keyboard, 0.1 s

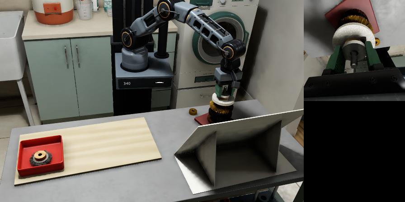R 326 641 1019, 0 100 0, -97 0 -23, 43. Camera 814, 2 57 82, 100 -4 0

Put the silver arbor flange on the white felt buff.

> z16
